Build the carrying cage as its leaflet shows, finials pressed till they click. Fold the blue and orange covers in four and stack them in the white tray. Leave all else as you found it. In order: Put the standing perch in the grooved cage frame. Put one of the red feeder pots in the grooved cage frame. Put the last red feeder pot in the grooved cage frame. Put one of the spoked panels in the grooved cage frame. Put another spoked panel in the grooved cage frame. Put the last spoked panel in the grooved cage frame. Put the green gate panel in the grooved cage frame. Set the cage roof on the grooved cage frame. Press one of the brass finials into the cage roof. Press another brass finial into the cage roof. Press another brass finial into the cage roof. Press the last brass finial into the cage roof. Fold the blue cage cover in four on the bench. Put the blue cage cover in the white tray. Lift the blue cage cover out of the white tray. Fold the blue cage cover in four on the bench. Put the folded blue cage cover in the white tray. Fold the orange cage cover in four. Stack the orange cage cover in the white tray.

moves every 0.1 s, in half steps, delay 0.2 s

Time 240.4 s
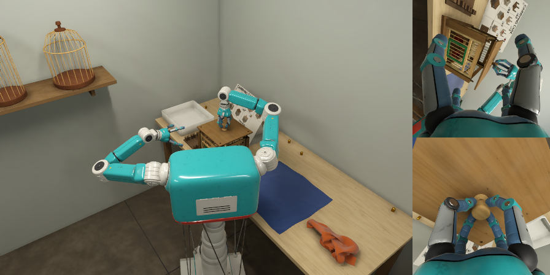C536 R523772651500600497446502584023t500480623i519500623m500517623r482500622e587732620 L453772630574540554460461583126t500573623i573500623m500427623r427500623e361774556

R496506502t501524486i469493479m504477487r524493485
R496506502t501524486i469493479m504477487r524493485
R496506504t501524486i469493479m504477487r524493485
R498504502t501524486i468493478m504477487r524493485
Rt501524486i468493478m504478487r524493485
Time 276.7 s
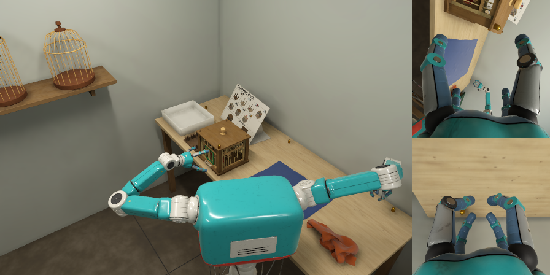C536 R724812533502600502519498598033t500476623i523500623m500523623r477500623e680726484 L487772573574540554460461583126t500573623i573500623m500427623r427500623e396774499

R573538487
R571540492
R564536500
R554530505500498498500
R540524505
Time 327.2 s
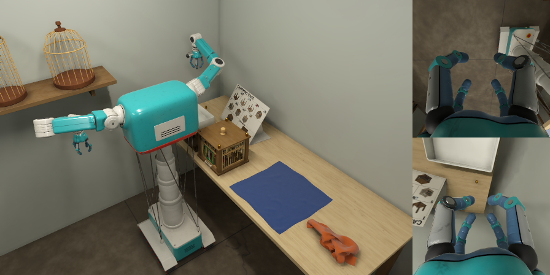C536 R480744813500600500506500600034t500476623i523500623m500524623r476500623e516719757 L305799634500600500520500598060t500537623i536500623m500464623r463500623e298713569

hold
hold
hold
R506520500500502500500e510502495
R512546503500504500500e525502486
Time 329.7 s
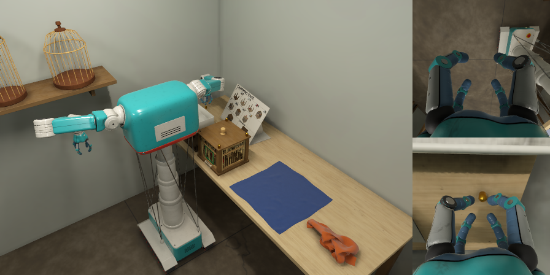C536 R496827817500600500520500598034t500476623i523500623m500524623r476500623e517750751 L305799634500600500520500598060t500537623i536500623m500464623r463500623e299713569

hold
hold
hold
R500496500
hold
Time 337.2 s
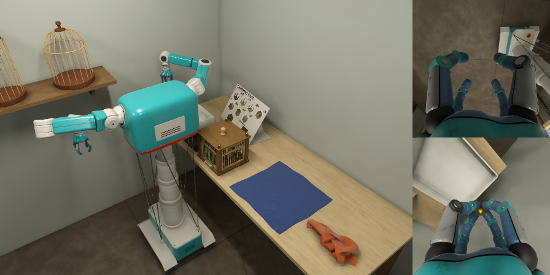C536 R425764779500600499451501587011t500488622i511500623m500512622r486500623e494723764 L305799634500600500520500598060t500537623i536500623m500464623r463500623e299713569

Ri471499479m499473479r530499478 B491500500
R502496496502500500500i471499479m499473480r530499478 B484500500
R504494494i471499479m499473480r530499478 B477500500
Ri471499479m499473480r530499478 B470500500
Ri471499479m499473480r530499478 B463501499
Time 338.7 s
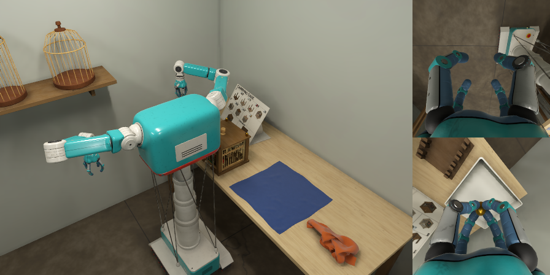C536 R457764728500600500449500586011t500488622i511500623m500512622r486500623e529723711 L340799580500600500518500598060t500537623i536500623m500464623r463500623e338713511

Ri471498479m498473480r530498478 B427500506
Ri471498479m498473480r530498478 B426501506
Ri471498479m498473480r530498478 B428501506
Ri471498479m498473480r530498478 B431500508
Ri471498479m498473480r530498478 B433500509
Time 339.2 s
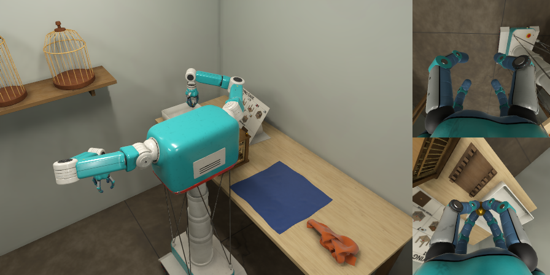C536 R478764696500600500448500585011t500487622i511500623m500512622r486500623e551723680 L363799546500600500517500599060t500537623i536500623m500464623r463500623e361713478

Ri471498479m498473480r530498478 B436500507
Ri471498479m498473480r530498478 B439500508
Ri471498479m498473480r530498478 B444500508
Ri471498479m498473480r530498478 B450500508
Ri471498479m498473480r530498478 B455500508
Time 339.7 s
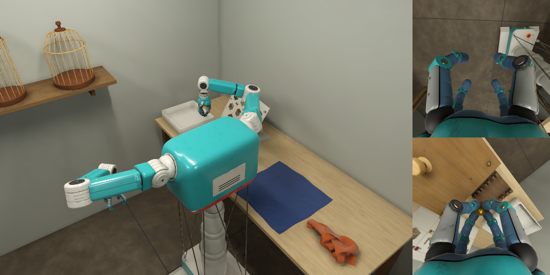C536 R497764668500600500447500585011t500487622i511500623m500512622r486500623e569723654 L384799517500600500516500599060t500537623i536500623m500464623r463500623e382713449

Ri471498479m498473480r530498478 B461500507
Ri471498479m498473480r530498478 B467500507
Rt499520487i471498479m498473480r530498478 B474500507
Rt499520487i472498479m498473480r530498478 B481500507
Rt499520487i472498479m498473480r530498478 B488500506
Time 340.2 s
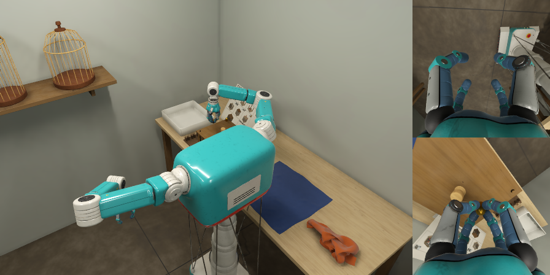C536 R509764650500600500446500584011t500487622i511500623m500512622r486500623e579723638 L397799499500600500515500599060t500537623i536500623m500464623r463500623e394713433

Rt499520487i472498480m498473480r531498478
Rt499520487i472498480m498473480r531498478
Rt499520487i472498480m498473480r531498478
Rt499520487i472498480m498473480r531498478
Rt499520487i472498480m498473480r530498478
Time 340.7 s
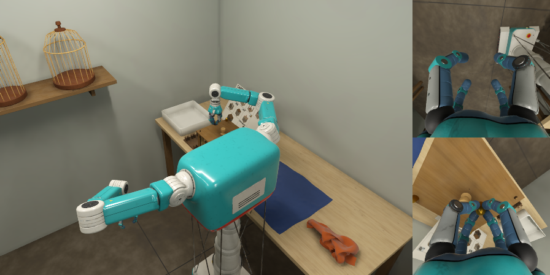C536 R509764647500600500445500584011t500487622i511500623m500512622r486500623e580723636 L399799494500600500514500599060t500537623i536500623m500464623r463500623e397713429

Rt499520487i472497480m498473480r530498478
Rt499520487i472497480m498473480r531498478
Rt499520487i472497480m498473480r531498478
Ri472497480m498473480r531498478
Ri472497480m498473480r530497478
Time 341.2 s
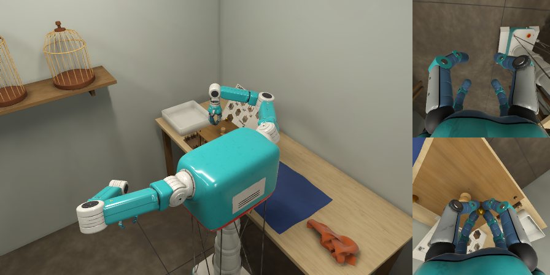C536 R509764647500600500445500584011t500487622i511500623m500512622r486500623e580723637 L399799494500600500514500599060t500537623i536500623m500464623r463500623e397713429

R500498500i472497480m498473480r530497478
R490502505i472497480m498473480r531497478
R475506510i472497480m498473480r531497478
R463510516t499520486i472497480m498473480r531497478
R455514521t499520486i472497480m498473480r530497478
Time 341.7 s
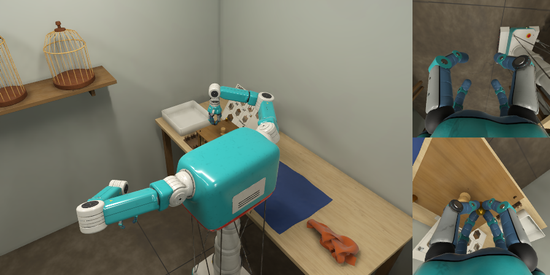C536 R508765648500600500445500584011t500487622i511500623m500512622r486500623e577724637 L399799494500600500514500599060t500537623i536500623m500464623r463500623e397713429

R450516525i472497480m498473480r530497478
R448518525t499520487i472497480m498473480r530497478
R450518523t499520487i472497480m497473480r531497478
R454518523t499520487i472497480m497473480r531497478
R461522520t499520486i472497480m497473480r530497478
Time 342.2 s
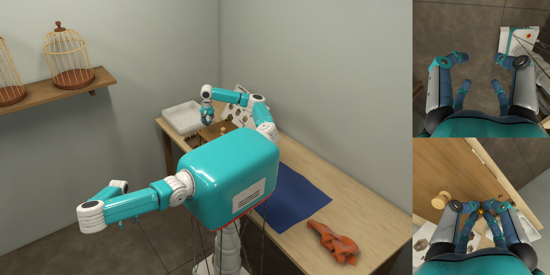C536 R495770654500600500445500584011t500488622i511500623m500512622r486500623e563726637 L399799494500600500514500599060t500537623i536500623m500464623r463500623e397713429

R469522516t499520486i472497480m497473480r530497478
R479518511t499520486i472497480m497473480r530497478
R488514507t499520486i472497480m497473480r531497478
Ri472497480m497473480r531497478
R500500500i472497480m497473480r530497478
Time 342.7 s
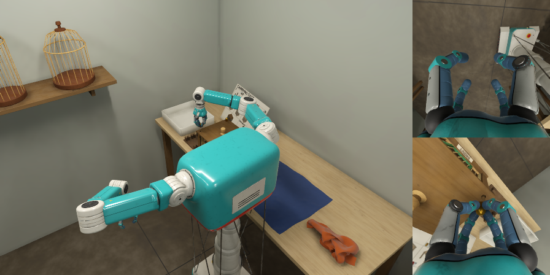C536 R486776659500600500445500584011t500488622i511500623m500512622r486500623e554729635 L399799494500600500514500599060t500537623i536500623m500464623r463500623e397713429

Ri472497480m497473480r530497478
Ri472497480m497473480r530497478
Ri472497480m497473480r531497478
Rt499520486i472497480m497473480r531497478
Rt499521486i472497480m497473480r530497478
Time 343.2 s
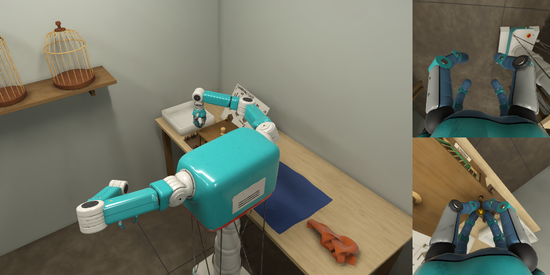C536 R486777659500600500445500584011t500488622i511500623m500512622r486500623e554729635 L399799494500600500514500599060t500537623i536500623m500464623r463500623e397713429

Rt499521486i472497480m497473480r530497478
Rt499520487i472497481m497473480r530497478
Rt499520487i472497481m497473480r531497478
Rt499520487i472497481m497473480r531497478
Rt499521486i472497480m497473480r531497477
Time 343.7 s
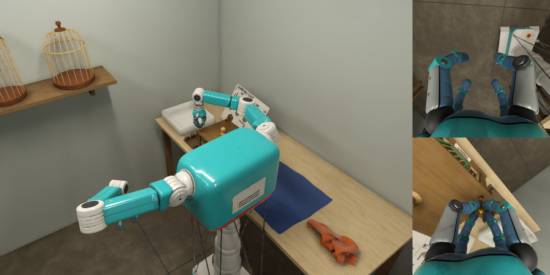C536 R486777659500600500445500584011t500488622i511500623m500512622r486500623e554729635 L399799494500600500514500599060t500537623i536500623m500464623r463500623e397713429

Rt499521486i472497480m497473480r531497478
Rt499521486i472497480m497473480r530497478
R502500496t499521486i472497480m497473480r530497478
R502504496t499521486i472497480m497473480r531497477
R500508496t499520486i472497480m497473480r531497477
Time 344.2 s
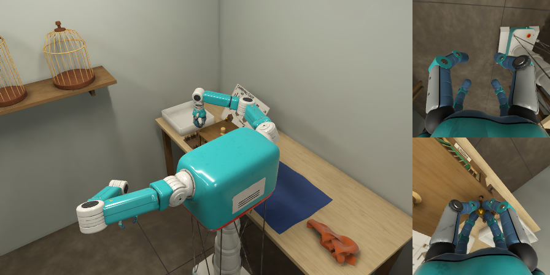C536 R486777659500600500445500584011t500488622i511500623m500512622r486500623e554729635 L399799494500600500514500599060t500537623i536500623m500464623r463500623e397713429

R500508496t499520486i472497480m497473480r530497478
R500508498t499521486i472497480m497473480r530497478
R500508500t499521486i472497480m497473480r531497477
R500510498t499521486i473497480m497473480r531497477
R502508498t499520487i473497481m497473481r530497478
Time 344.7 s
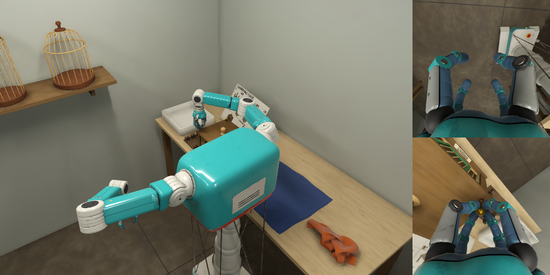C536 R486779659500600500445500584011t500488622i511500623m500512622r486500623e554730635 L399799494500600500514500599060t500537623i536500623m500464623r463500623e397713429

R502506498i473497480m497473480r530497478
R500502500i473497481m497473481r530497478
R500502500t499521486i473497480m497473480r531497477
Rt499521486i473497480m497473480r531497477
R502502498t499521486i473497481m497473480r530497478
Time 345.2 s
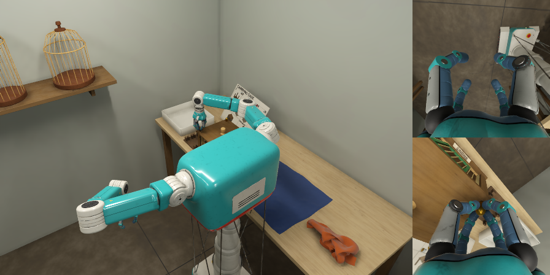C536 R486782659500600500445500584011t500488622i511500623m500512622r486500623e554732635 L399799494500600500514500599060t500537623i536500623m500464623r463500623e397713429

R502502498t499520487i473497481m497473480r530497478
R502502498t499520487i473497481m497473481r531497478
R502502500t499521486i473497481m497473480r531497477
R502502500t499521486i473497481m497473480r531497477
R502502498t499521486i473497481m497473480r531497477
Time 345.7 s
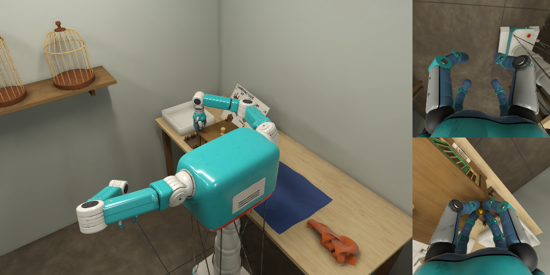C536 R486783659500600500445500584011t500488622i511500623m500512622r486500623e554732635 L399799494500600500514500599060t500537623i536500623m500464623r463500623e397713429

R502502498t499520487i473496481m497473481r531497478
R502504500t499520487i473496481m497473481r530497478
Rt499521486i473496481m497473480r531497477
R502496498t499520487i473496481m497473481r530497478
Rt499521486i473496481m497473480r531497477
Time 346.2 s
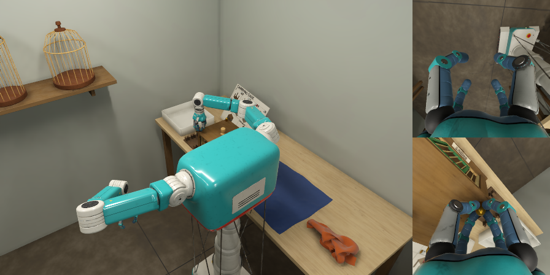C536 R486784659500600500445500584011t500488622i511500623m500512622r486500623e554733635 L399799494500600500514500599060t500537623i536500623m500464623r463500623e397713429

Rt499521486i473496481m497473480r531497477
Rt499521486i473496481m497473480r531497477
Rt499521486i473496481m497473480r531497477
Rt499521486i473496481m497473480r531497477
R502496500t499521486i473496481m497473480r531497477
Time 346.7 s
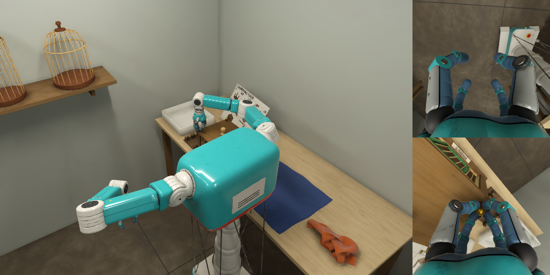C536 R486784659500600500445500584011t500488622i511500623m500512622r486500623e554733635 L399799494500600500514500599060t500537623i536500623m500464623r463500623e397713429

R502502500t499521486i473496481m497473480r531497477
R502506500t499520487i473496481m497473480r531497477
R502512500t499520487i473496481m497474480r530496478
R502514500t499520487i473496481m497474480r530496478
R502514500t499520487i473496481m497474481r530496478
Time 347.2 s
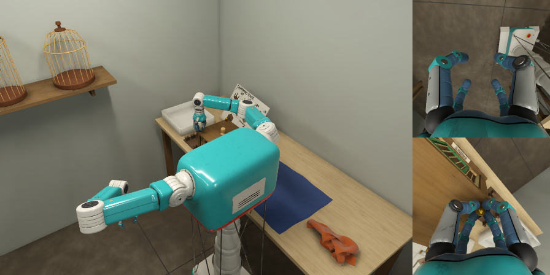C536 R486784659500600500445500584011t500488622i511500623m500512622r486500622e554733635 L399799494500600500514500599060t500537623i536500623m500464623r463500623e397713429

Rt499520487i473496481m497474481r530496478
Rt499520487i473496481m497474481r530496478
Rt499520487i473496481m497474481r530496478
Rt499520487i473496481m497474481r530496478
Rt499520487i473496481m497474481r530496478
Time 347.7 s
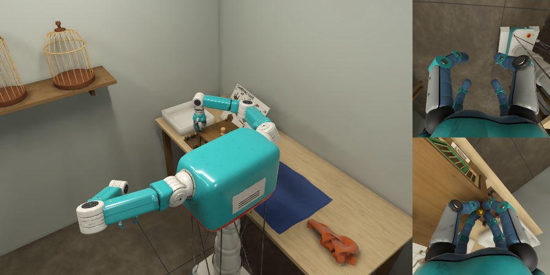C536 R486784659500600501445499584011t500488622i511500623m500512622r487500622e554733635 L399799494500600500514500599060t500537623i536500623m500464623r463500623e397713429

Rt499520487i473496481m497474481r530496478
Rt499520487i473496481m497474481r530496478
Rt499520487i473496481m497474481r530496478
Rt499520487i473496481m497474481r530496478
R500500502500500500500t499520487i473496481m496474481r530496478
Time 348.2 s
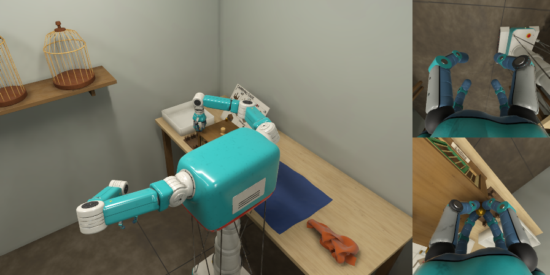C536 R486784659500600501445499584011t500488622i511500623m500512622r487500622e554733635 L399799494500600500514500599060t500537623i536500623m500464623r463500623e397713429

R502504500t499520487i473496481m496474481r530496478
R502510500t499520487i473496481m496474481r530496478
R502508500t499520487i473496482m496474482r530496479
R502506500t499520487i473496482m496474482r530496479
R502504500498500498500t499520487i473496482m496474482r530496479
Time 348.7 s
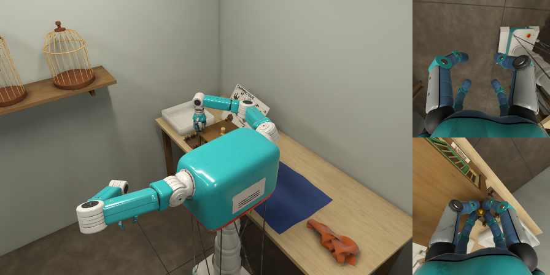C536 R486784659499600501445499584011t500488622i511500623m500512622r487500622e554733635 L399799494500600500514500599060t500537623i536500623m500464623r463500623e397713429

R502502500t499520487i473496481m496474481r530496478
R502500500t499520486i473496481m496474481r530496478
R502498500t499520486i473496481m496474481r530496478
Rt499521486i473496481m496474481r530496478
Rt499521486i473496481m496474481r530496478
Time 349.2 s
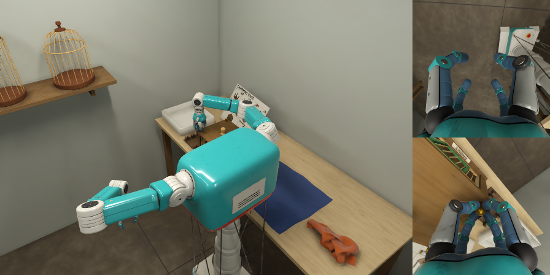C536 R486784659500600500445500584011t500488622i511500623m500512622r487500622e554733634 L399799494500600500514500599060t500537623i536500623m500464623r463500623e397713429

Rt499520487i473496481m496474481r530496478
Rt499520487i473496481m496474481r530496478
Rt499520486i473496481m496474481r530496478
Rt499520486i473496481m496474481r530496478
Rt499520486i473496481m496474481r530496478
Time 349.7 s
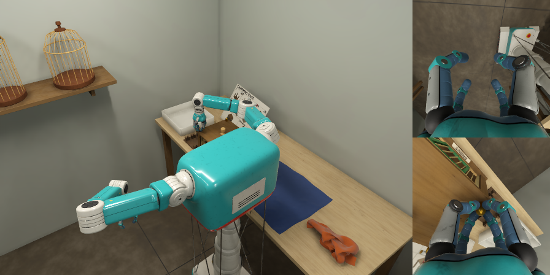C536 R486784659500600500445500584011t500488622i511500623m500512622r487500622e554733634 L399799494500600500514500599060t500537623i536500623m500464623r463500623e397713429

Rt499520486i473496481m496474481r530496478
Rt499520487i473496482m496474482r530496479
R502496498t499520487i473496482m496474482r530496479
R502494498t499520486i473496481m496474481r530496478
Rt499521485i473496481m496474481r531496477
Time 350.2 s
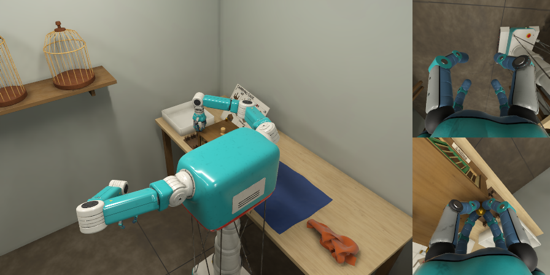C536 R486784659500600500445500584011t500488622i511500623m500512622r487500622e554733635 L399799494500600500514500599060t500537623i536500623m500464623r463500623e397713429

Rt499521486i473496481m496474481r531496477
Rt499521486i473496481m496474481r531496477
Rt499521486i473496481m496474481r531496477
Rt499521486i473496481m496474481r531496477
Rt499521486i473496481m496474481r530496478
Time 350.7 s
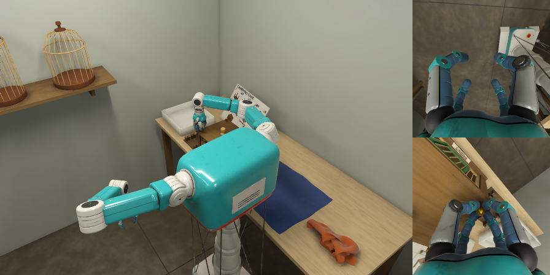C536 R486784659500600500445500584011t500488622i511500623m500513622r487500623e554733635 L399799494500600500514500599060t500537623i536500623m500464623r463500623e397713429

Rt499521486i473496481m496474481r531496477
Rt499521486i473496481m496474481r531496477
Rt499516490i479498487m498480487r525498484
Rt500506497i492499496m499493496r509499496
Rt500499500i501500500m500501500r499500500
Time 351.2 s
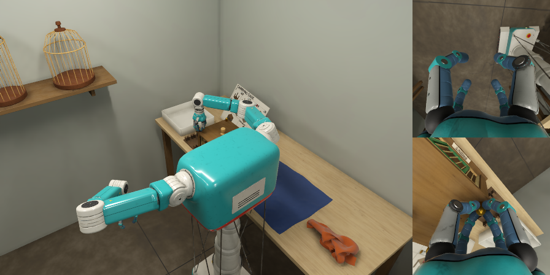C536 R486784659500600500445500584011t500488622i511500623m500513622r487500623e554733635 L399799494500600500514500599060t500537623i536500623m500464623r463500623e397713429

Rt500498500i502500500m500502500r498500500
Rt500497500i503500500m500503500r497500500
Rt500496499i503500499m500503499r496500499
Rt500495500i507500499m500505500r496500500
Ri506500500
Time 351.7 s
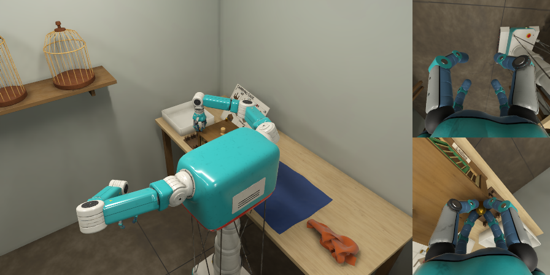C536 R486784659500600500445500584019t500484622i515500623m500516622r483500623e554733635 L399799494500600500514500599060t500537623i536500623m500464623r463500623e397713429

Rt500498501m500503501
Rt500499501
Rr499500500
hold
hold
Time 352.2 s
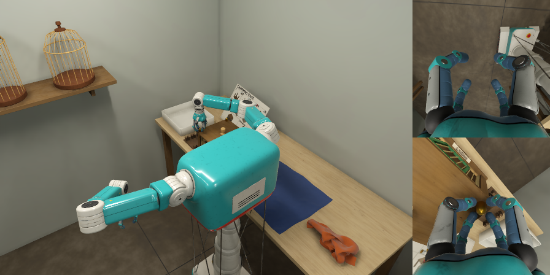C536 R486784659500600500445500584027t500480623i521500623m500520623r480500623e554733635 L399799494500600500514500599060t500537623i536500623m500464623r463500623e397713429

R500476498t500491500i508500500m500509500r491500500 L503490518t500495500i495500500m500505500r505500500
R500456496t500489500i511500500m500511500r489500500 L503480540
R503440488500492500500r490500500 L504472562t500499500i499500500m500501500r501500500
R503438478500484500500 L505466574500498500500t500494498i492500498m500507498r507500498
R506454468500476500500 L505462582t500499500i499500500m500501500r501500500
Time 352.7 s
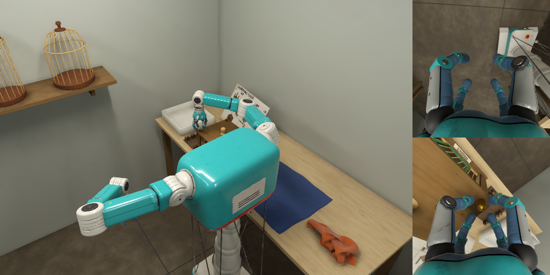C536 R486778658500600500445500583043t500471623i528500623m500528623r472500623e554729635 L400796500500600500514500599052t500532623i533500623m500467623r467500623e394724432

R509478460500472500500 L505462584
R509492456500470500500 L507462585r499500501
R509492458500470500500 L509462585502500500500
R509492458500470500500 L511462583
R509492456500470500500 L513462581e484496593
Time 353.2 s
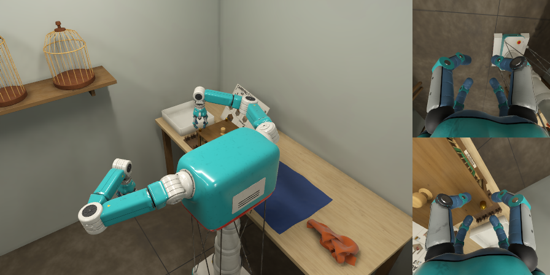C536 R487770649500600500427500568049t500469623i532500623m500531623r468500623e558727636 L401787523500600499514501599049t500531623i531500623m500469623r468500623e386740454

R509492456500470500500 L523464580e486472593
R509492458500472500500 L531462578e490466590
R509492458498472498500 L537464576e496466588
R507490456498470498500 L541464575502498498500e504470590
R507490456500470500500e506492500 L543462575e509468587
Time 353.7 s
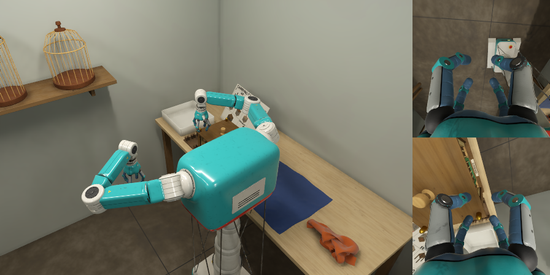C536 R490769638500600500411499546049t500469623i532500623m500531623r468500623e561728636 L406777545499600499514501599050t500532623i531500623m500469623r468500623e383735479

R509492458500470500500e508482503 L542464571e515472583
R508492462500474500500e508476503 L538466565e516470571
R506494468500478500500e504484500 L531472554e516464561
R506494474500484500500 L523478542e513472543
R505494482500488500500 L516484529
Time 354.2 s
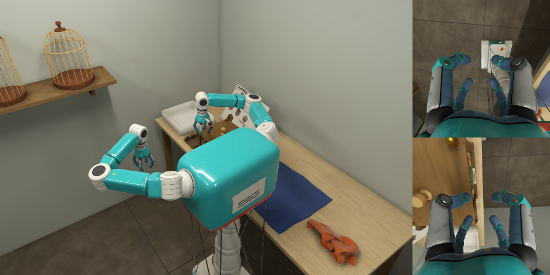C536 R491767627500600500402500521049t500469623i532500623m500531623r468500623e562724637 L417769564500600500513500599050t500532623i531500623m500469623r468500623e386726500

R503496490 L511492513
L504494502
hold
hold
hold
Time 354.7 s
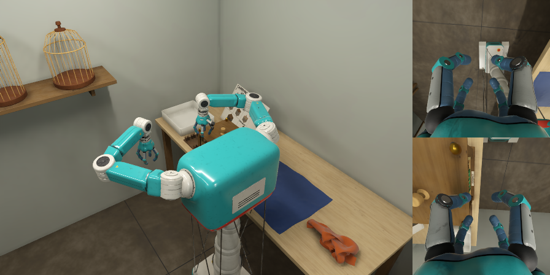C536 R492767625500600500401500514049t500469623i532500623m500531623r468500623e563723637 L420766569500600500513500599050t500532623i531500623m500469623r468500623e388724504

hold
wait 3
B500500499
B500500494
B500500487
R502496498 L502496496 B500500479
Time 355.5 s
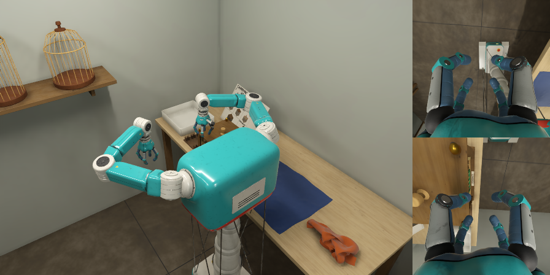C536 R492767625500600500401500514049t500469623i532500623m500531623r468500623e563723636 L420766570500600500514500599050t500532623i531500623m500469623r468500623e388724505

L504496496 B500499473
B500498467
R502498498 B500497462
R502498500 L500498502 B500496456
B500494450
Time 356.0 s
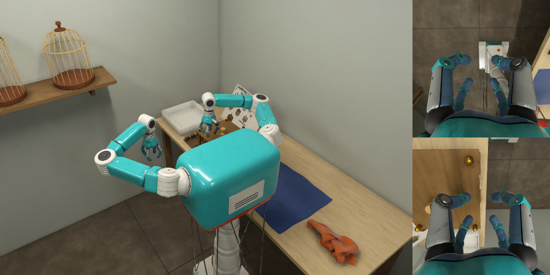C536 R503766626500600500403500524049t500469623i532500623m500531623r468500623e575723631 L426766579500600500524500597050t500532623i531500623m500469623r468500623e387724518

R502498500 B501493445
L502498500 B501491441
B501489438
B500487433
L500496498500502500500 B500484430
